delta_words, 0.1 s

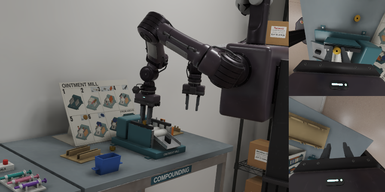R 276 398 2066, 0 100 0, 97 0 -24, 40. L 37 408 1746, 0 100 0, -75 0 67, 25. Base. Camera 549, 1 17 99, 100 -8 0

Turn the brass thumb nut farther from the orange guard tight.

R right 0 L right 1 cw 27 close 7 B500500500
